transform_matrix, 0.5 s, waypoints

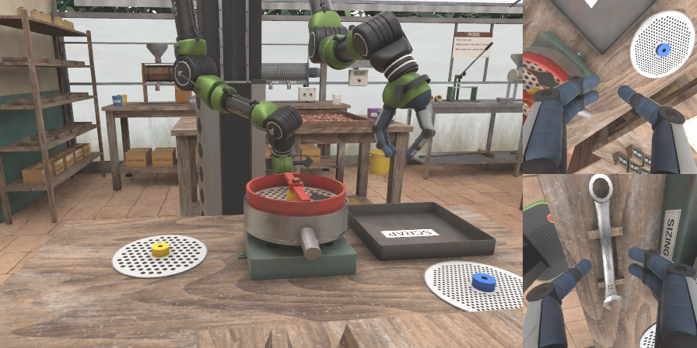R 384 -13 832, 16 1 -99, 94 -30 15, 47, tips 0 -33 146, 12 32 147, -12 31 147. L 705 86 1035, 0 0 -100, 91 42 0, 23, tips 0 19 143, 12 -21 145, -12 -21 145. Base. Camera 1297 -471 1189, -89 38 -26, 39 92 0
right matrix: 0.293 0.943 0.156 0.384 0.955 -0.298 0.009 -0.013 0.055 0.146 -0.988 0.832; gripper: 0.047; thumb: 0.000 -0.033 0.146; index: 0.012 0.032 0.147; middle: -0.012 0.031 0.147
left matrix: -0.416 0.909 -0.002 0.705 0.909 0.416 0.001 0.086 0.002 -0.002 -1.000 1.035; gripper: 0.023; thumb: 0.000 0.019 0.143; index: 0.012 -0.021 0.145; middle: -0.012 -0.021 0.145
base: 0.000 0.000 0.000

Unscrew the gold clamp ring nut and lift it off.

right matrix: -0.047 0.916 0.398 0.380 0.981 -0.032 0.189 -0.026 0.186 0.399 -0.898 0.986; gripper: 0.050; thumb: 0.000 -0.034 0.145; index: 0.012 0.032 0.146; middle: -0.012 0.032 0.147
left matrix: -0.416 0.909 -0.002 0.704 0.909 0.416 0.002 0.086 0.002 -0.001 -1.000 1.036; gripper: 0.027; thumb: 0.000 0.023 0.145; index: 0.012 -0.021 0.147; middle: -0.012 -0.021 0.147
